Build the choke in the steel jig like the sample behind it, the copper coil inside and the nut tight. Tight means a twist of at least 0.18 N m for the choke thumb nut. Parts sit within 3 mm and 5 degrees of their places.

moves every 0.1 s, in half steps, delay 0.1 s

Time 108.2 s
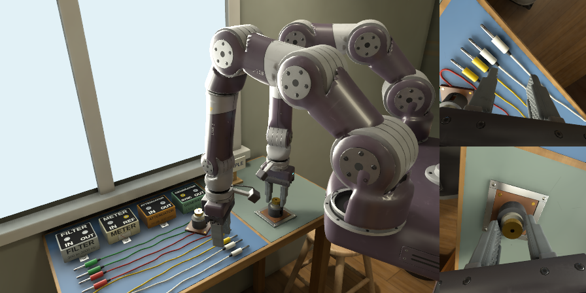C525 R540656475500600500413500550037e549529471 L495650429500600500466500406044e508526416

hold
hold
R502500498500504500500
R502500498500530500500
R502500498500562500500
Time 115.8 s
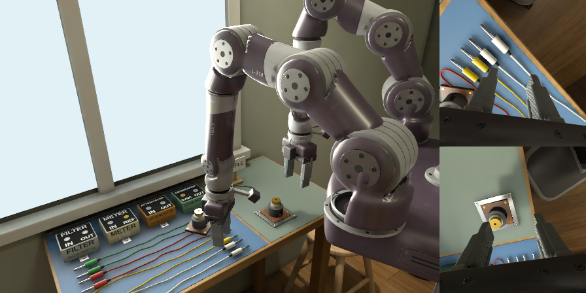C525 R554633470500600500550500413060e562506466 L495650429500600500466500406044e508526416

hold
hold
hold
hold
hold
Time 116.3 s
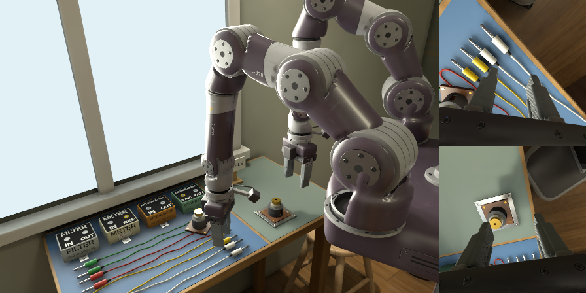C525 R554633470500600500550500413060e562506466 L495650429500600500466500406044e508526416

done
